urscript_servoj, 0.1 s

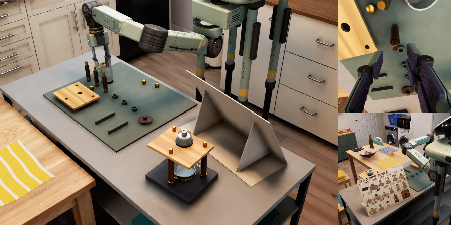R joints -10 113 85 100 70 103 14, 596 -291 956, 6 20 -98, -97 26 0, 38. Torso joints 614. Base. Camera 1470 1071 1828, -56 -59 -58, -72 69 -1
servoj([-0.1675, 1.9670, 1.4776, 1.7402, 1.2196, 1.7926, 0.2456])
rq_move(175)
set_torso([0.614])
set_base([0.000, 0.000, 0.0000])

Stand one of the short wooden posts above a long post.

servoj([-0.1693, 1.9342, 1.5141, 1.7729, 1.2554, 1.7544, 0.2286])
set_base([0.000, 0.000, 0.0002])
